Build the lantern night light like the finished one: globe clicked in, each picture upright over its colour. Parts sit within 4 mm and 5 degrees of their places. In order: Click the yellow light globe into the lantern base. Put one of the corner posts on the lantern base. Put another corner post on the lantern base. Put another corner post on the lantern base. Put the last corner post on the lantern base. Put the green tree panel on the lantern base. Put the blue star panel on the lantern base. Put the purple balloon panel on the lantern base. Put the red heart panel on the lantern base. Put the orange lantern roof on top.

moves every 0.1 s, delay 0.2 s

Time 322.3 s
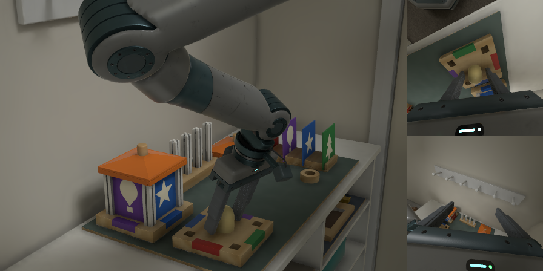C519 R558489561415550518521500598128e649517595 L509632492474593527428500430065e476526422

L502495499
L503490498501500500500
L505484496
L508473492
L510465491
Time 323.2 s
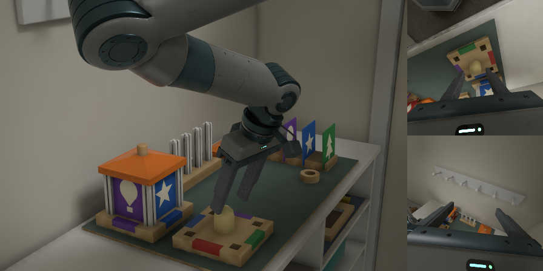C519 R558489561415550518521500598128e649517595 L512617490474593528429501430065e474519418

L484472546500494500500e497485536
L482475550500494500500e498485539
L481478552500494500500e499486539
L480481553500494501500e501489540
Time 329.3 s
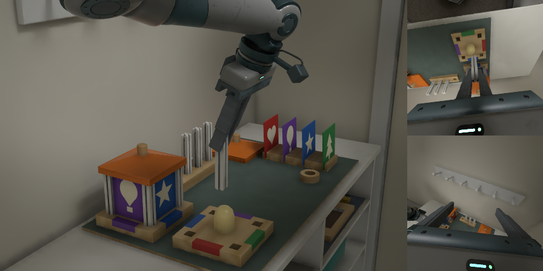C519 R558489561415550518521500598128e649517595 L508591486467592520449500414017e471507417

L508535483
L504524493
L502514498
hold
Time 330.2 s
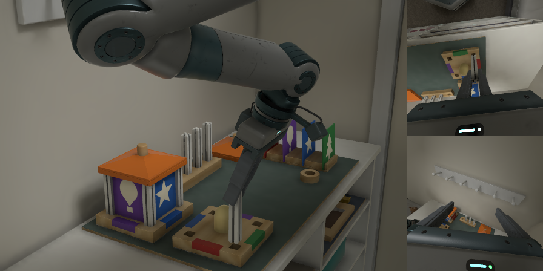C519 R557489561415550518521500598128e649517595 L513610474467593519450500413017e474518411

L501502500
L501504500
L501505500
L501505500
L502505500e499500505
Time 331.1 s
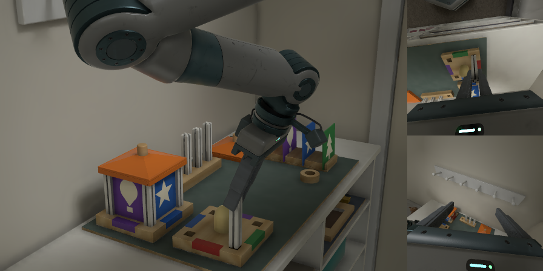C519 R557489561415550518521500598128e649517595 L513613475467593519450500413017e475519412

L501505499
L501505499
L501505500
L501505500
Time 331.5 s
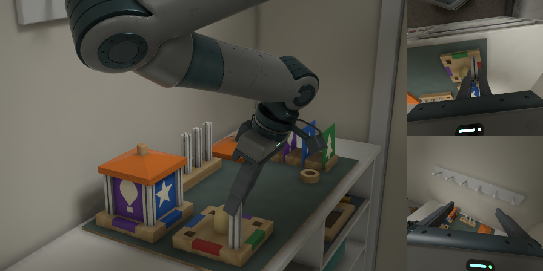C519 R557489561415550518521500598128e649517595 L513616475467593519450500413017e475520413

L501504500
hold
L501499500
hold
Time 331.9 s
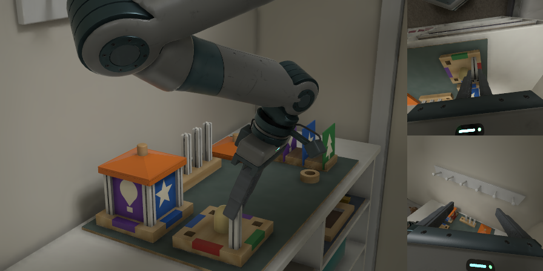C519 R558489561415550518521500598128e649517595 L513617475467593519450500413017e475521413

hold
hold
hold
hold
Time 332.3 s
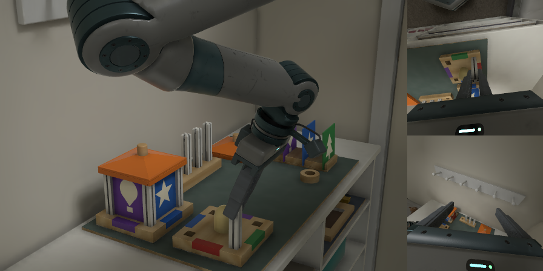C519 R557489561415550518521500598128e649517595 L513617475467593518450500413017e475521413

L501499499501500500525
hold
hold
hold
hold
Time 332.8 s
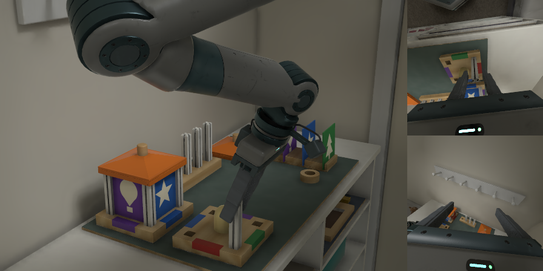C519 R557489561415550518521500598128e649517595 L513617475467593519450500413042e475521412

hold
hold
L502498500
L503496499
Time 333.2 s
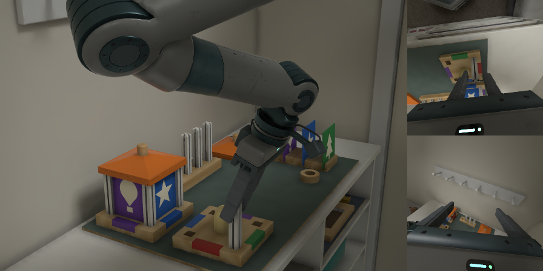C519 R558489561415550518521500598128e649517595 L513617475467593519450500413042e475521412

L505490498
L506483496
L509474495
L510469498
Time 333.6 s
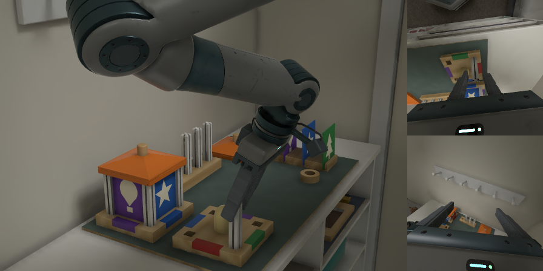C519 R557489561415550518521500598128e649517595 L514616474467593519450500413042e475521412

L508470509
L502473523e494489525
L497474539
L494474551499501500500
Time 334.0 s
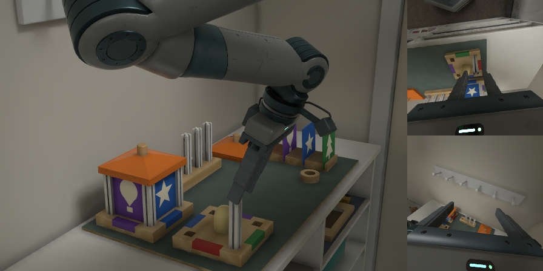C519 R558489561415550518521500598128e649517595 L516606474467593519450501413042e474519412

L492475557
L491477559500501500500e498484546
L490479560e500484545
L489481561e502486544
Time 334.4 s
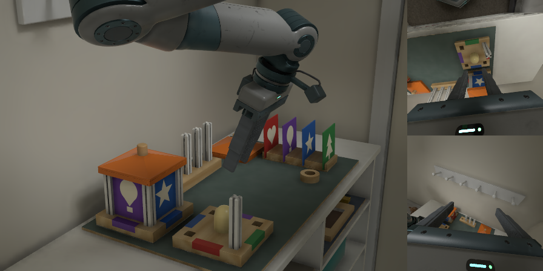C519 R557489562415550518521500598128e649517595 L514597491468593519449500414042e472514426

L488484562e504489542
L487487562501501500500e506489541
L486490562e508492540
L485494562e509493539
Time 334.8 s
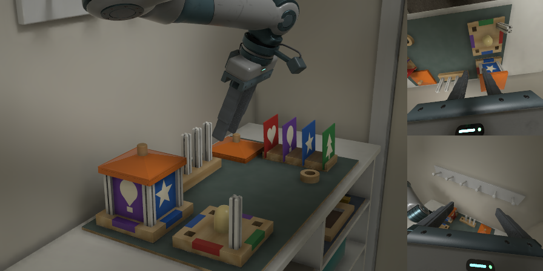C519 R558489561415550518521500598128e649517595 L510591513468593519449500414042e473509443

L483499561500501500500
L481505560
L480514556
L479524550501501500500e517513532
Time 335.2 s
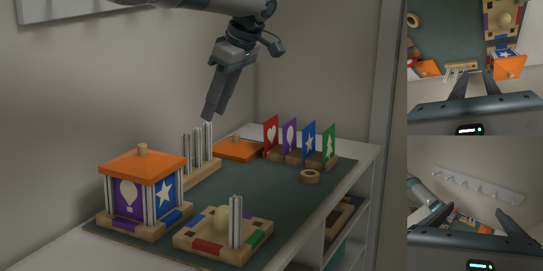C519 R558489562415550518521500598128e649517595 L504589536468593519448500414042e476506457

L480533539e516517525
L482535528e514519518
L487530515501501501500e510517511
L492520506
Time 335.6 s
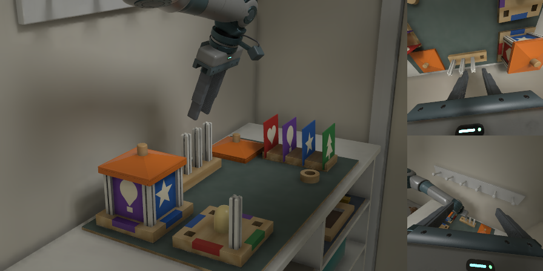C519 R558489562415550518521500598128e649517595 L496596556469593519448500415042e482510469

L496510501
hold
hold
hold
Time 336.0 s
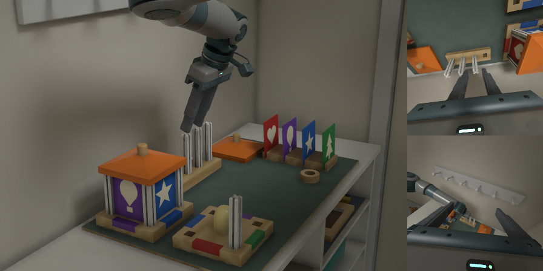C519 R558489562415550518521500598128e649517595 L493605560468593520447500415042e484514472

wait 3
L501500498
hold
hold
L500498499
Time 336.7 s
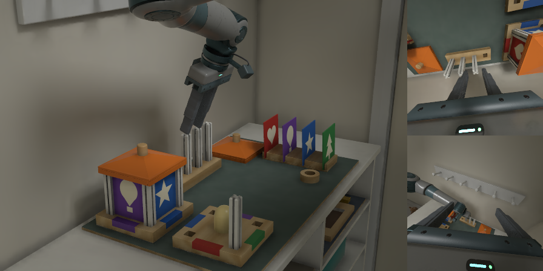C519 R558489562415550518521500598128e649517595 L493605560468593520447500415042e484514472

hold
hold
L499504500
L497510502
L494518504
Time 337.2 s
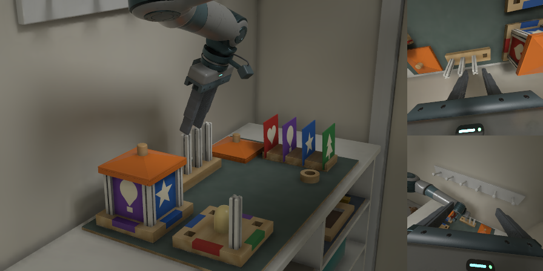C519 R558489562415550518521500598128e649517595 L492605560468593520447500415042e484514471

L492524505
L491525505
L493521504
L496513503
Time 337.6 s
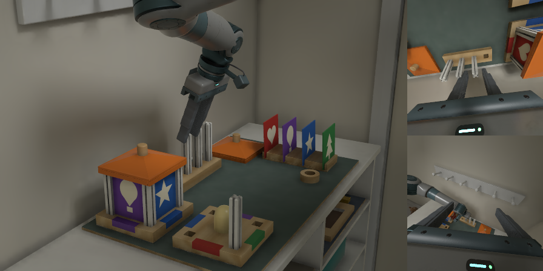C519 R558489562415550518521500598128e649517595 L490613562469593520447500415042e486518473

L498507500
hold
L500499499
L501499499500499500460
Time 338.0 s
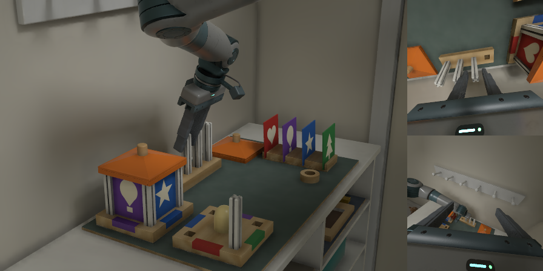C519 R558489562415550518521500598128e649517595 L488618563468593520447500415042e488522474

L501499500500499500460
L501499500500500500472e502498504
hold
hold
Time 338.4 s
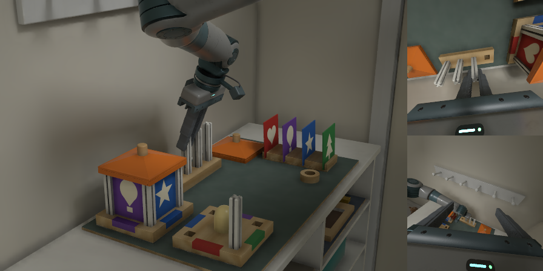C519 R558489562415550518521500598128e649517595 L488618563468593520448500415017e488522474

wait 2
L500498498
L500497499
L500494499
L501490499
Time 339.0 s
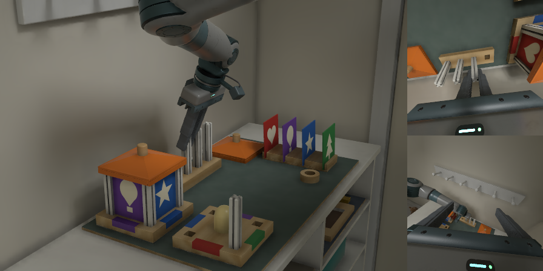C519 R558489562415550518521500598128e649517595 L488618563468593520447500415017e488521474

L501483499
L502477498
L505469491
L510463482e487480488
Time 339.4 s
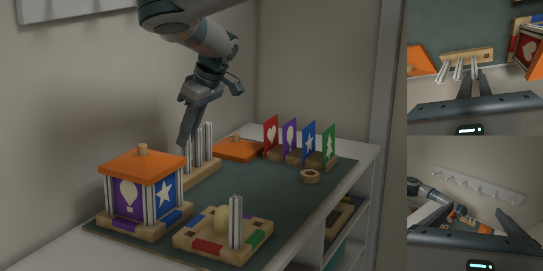C519 R558489562415550518521500598128e649517595 L488615563468593520447500415017e487519473

L515460470e483478480
L519461461500499500500e483479477
L520464455e483482472
L520466451e484483470
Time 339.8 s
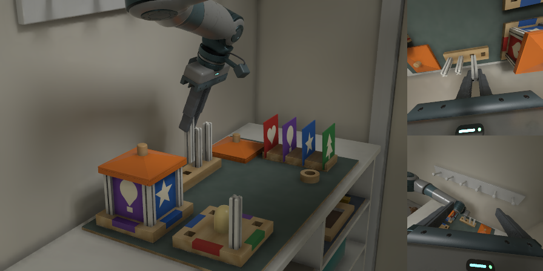C519 R558489562415550518521500598128e649517595 L492601556468593520447501415017e481511466

L518470448e485486467
L516472446499499500500e486486466
L511476444
L507479442
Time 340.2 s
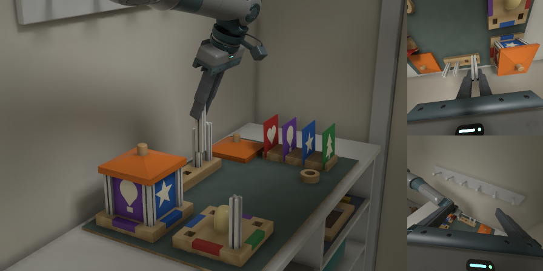C519 R558489562415550518521500598128e649517595 L498590540468592521448501415017e476506457

L501484440
L496489439499499500500
L490499439e494495443
L486508441e496495439
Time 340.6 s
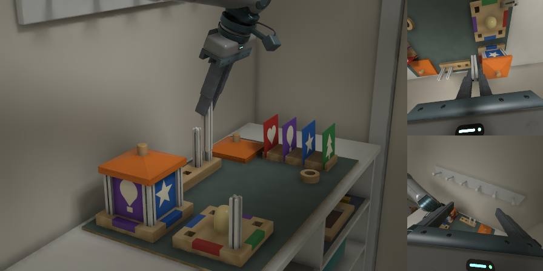C519 R558489562415550518521500598128e649517595 L500582517468592520448501414017e470502435

L484520446500499500500
L485531452
L487542463
L491549474499499500500
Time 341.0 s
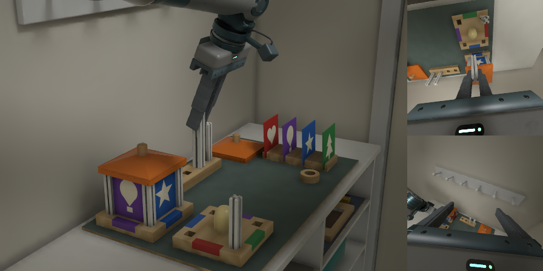C519 R558489561415550518521500598128e649517595 L496584499468593520449500414017e470501419

L495549485e503517495
L499542492500500500500
L501529497
L502516499
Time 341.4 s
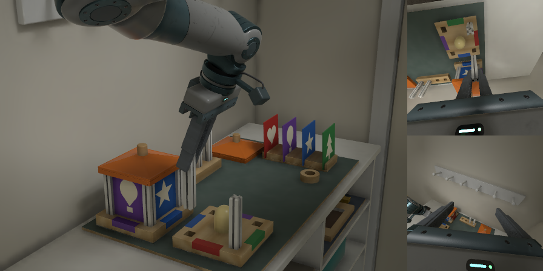C519 R557489561415550518521500598128e649517595 L491601488467593519450500413017e472507408

L501507499
hold
hold
hold
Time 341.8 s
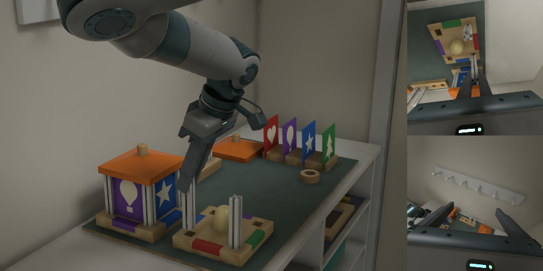C519 R557489561415550518521500598128e649517595 L491610487468593519450500413017e472511409

hold
hold
L502498501
hold
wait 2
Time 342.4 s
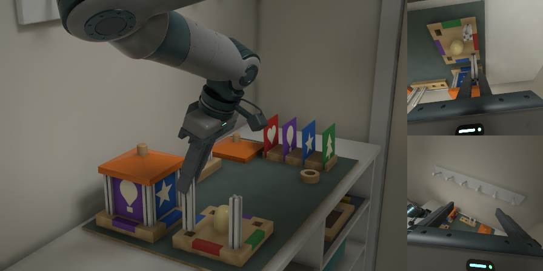C519 R557489561415550518521500598128e649517595 L491610487468593519450500413017e472511409

hold
L501500499
L502502499
L502504499
L502505500
L501505499
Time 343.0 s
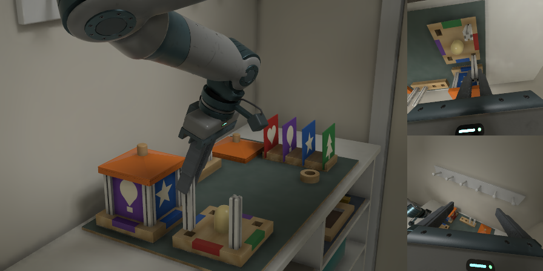C519 R557489561415550518521500598128e649517595 L491610487468593519450500413017e472511409

L501505499
L501505499
L501505500
L501505500
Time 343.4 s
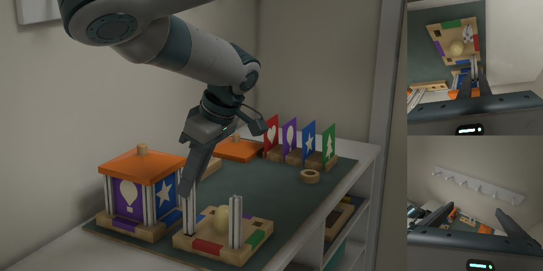C519 R557489561415550518521500598128e649517595 L491612487468593519450500413017e473512410

L502505500
L502505500
L501505500
L501505500
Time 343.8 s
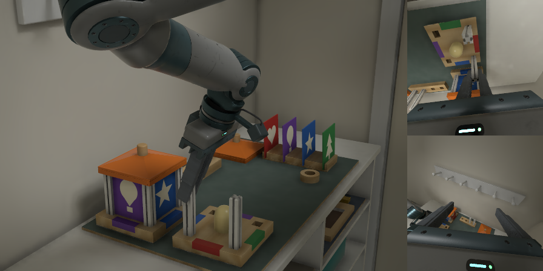C519 R557489561415550518521500598128e649517595 L491615487468593519450500413017e473513410

L501505499
hold
hold
L501499500
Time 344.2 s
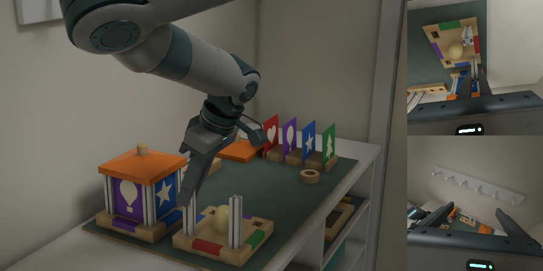C519 R557489561415550518521500598128e649517595 L491617487468593519450500413017e473515411

hold
hold
hold
hold
hold
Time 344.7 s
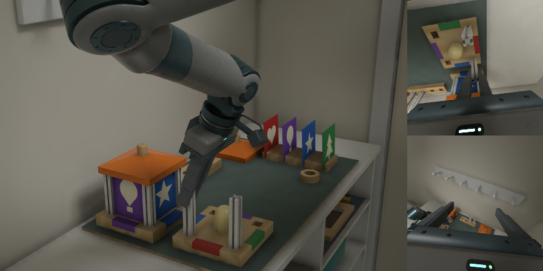C519 R557489561415550518521500598128e649517595 L491617487468593519450500413017e473515411

L502499499500500500525
hold
hold
hold
hold
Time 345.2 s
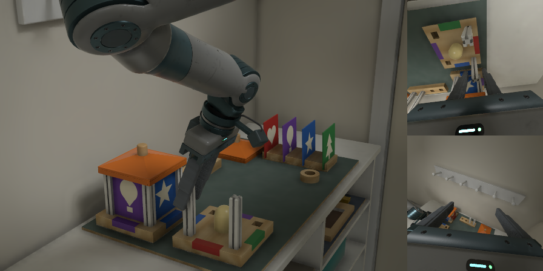C519 R557489561415550518521500598128e649517595 L492617487468593519450500413042e473515411

hold
L501498500
hold
L502494499
L505489498
L508480496
L511471495
L513465500
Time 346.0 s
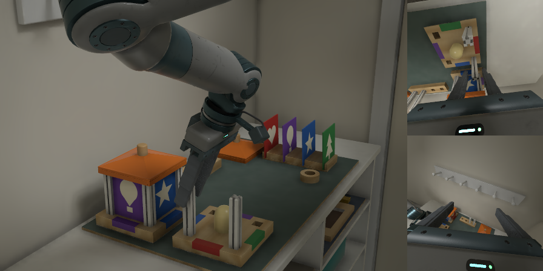C519 R557489561415550518521500598128e649517595 L492615487468593519450500414042e473514410

L513466513
L512472530e495494533
L511478547
L509483558
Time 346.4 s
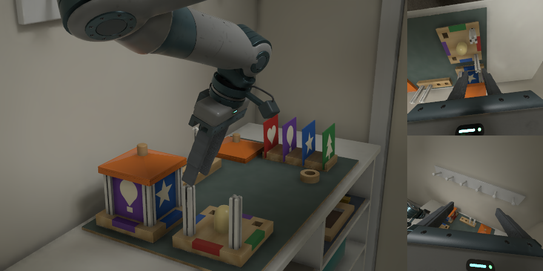C519 R558489561415550518521500598128e649517595 L497603488468593519450500414042e472511410

L509486563
L508489564500501501500e505501563
L507492564e507500560
L505494564e510499558
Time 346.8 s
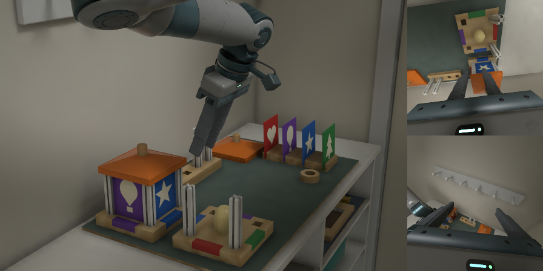C519 R557489562415550518521500598128e649517595 L499597509468593519450500413042e472511429

L505496564501501500500
L504498565
L503501565
L502503565501501500500e522504552
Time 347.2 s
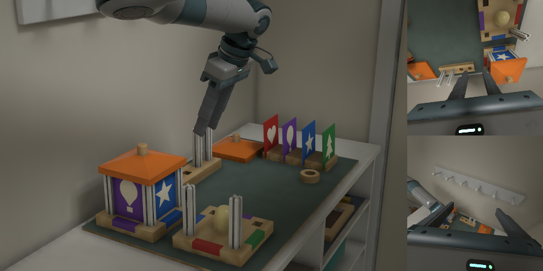C519 R558489562415550518521500598128e649517595 L501596533468593519449500414042e475511451

L501506563e524504550
L499510559e526506547
L497515552
L496517539
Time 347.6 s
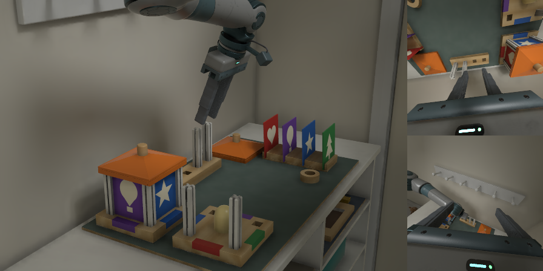C519 R558489562415550518521500598128e649517595 L501598557468593519448500414042e483512470

L495517522
L496513509
L497507501
hold
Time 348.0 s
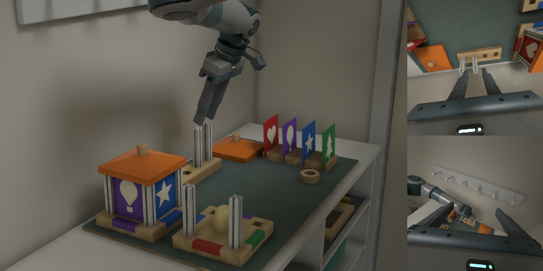C519 R558489562415550518521500598128e649517595 L500604571468593519448500415042e491516481

hold
hold
hold
hold
L500499498
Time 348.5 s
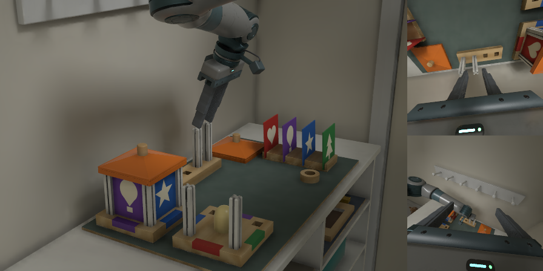C519 R558489562415550518521500598128e649517595 L499605571468593520448500415042e491517481

hold
hold
L500499499
hold
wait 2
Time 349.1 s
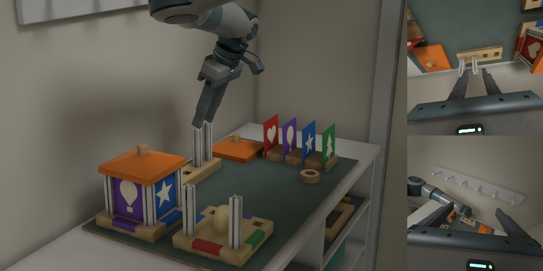C519 R558489562415550518521500598128e649517595 L499605571468593520448500415042e491517481

L498506500500501500500
L495513502499501500500
L493521503
L491525505
L492524505
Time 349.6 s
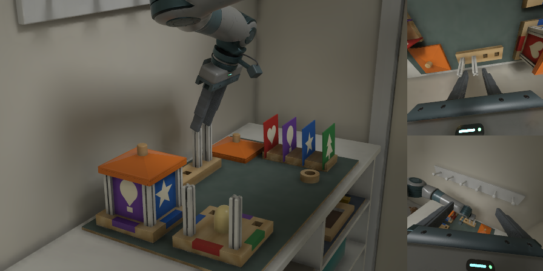C519 R558489562415550518521500598128e649517595 L498609571468593519447500415042e492518481

L493519503e508509506
L496511501
hold
L500500500
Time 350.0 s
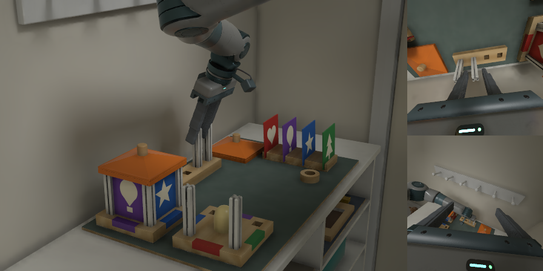C519 R558489562415550518521500598128e649517595 L495617573468593519447499415042e495523483

hold
L501499499500500500460
L501499499500500500460
L501499499500500500460
L500499499500500500483
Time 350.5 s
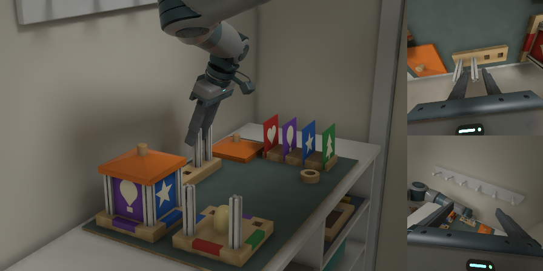C519 R558489562415550518521500598128e649517595 L495618573468593519447500415028e495523484

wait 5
L501498499
L501495499
L501489499
L500482498
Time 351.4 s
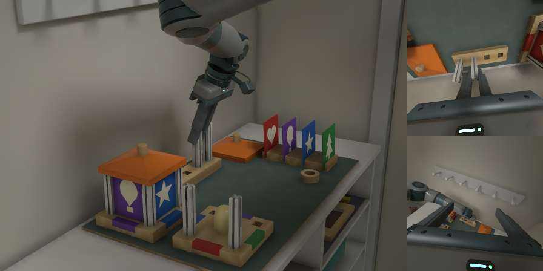C519 R558489562415550518521500598128e649517595 L495618573468593519447500415017e495523484

L501476498
L504473490
L510471476
L516473461e479486475
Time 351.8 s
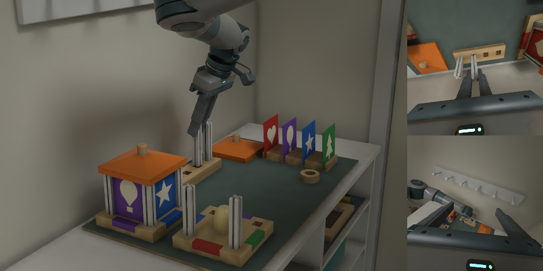C519 R558489562415550518521500598128e649517595 L495611573468593519447500415017e494521483

L520477449e477487469
L523483441500499500500e479492467
L524488438e482496467
L525491437e485499467
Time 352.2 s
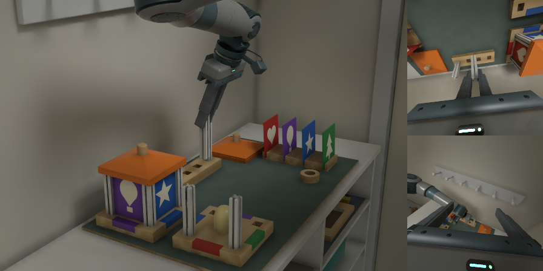C519 R558489562415550518521500598128e649517595 L501602559468593520447500415017e486515474

L525494437e487502467
L525496437499499500500e489505468
L526499437e492507471
L526502437e494509472
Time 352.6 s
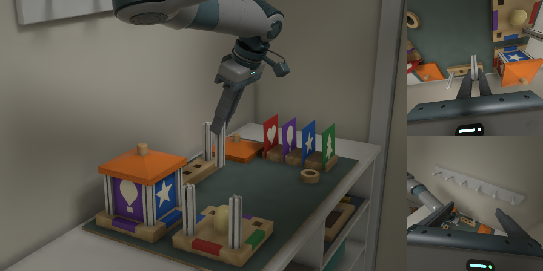C519 R558489562415550518521500598128e649517595 L510599534468592520448500415017e479515458

L526504437499499499500e495510471
L525508438e498514472
L524512440499499500500e500518473
L521517450e503521478
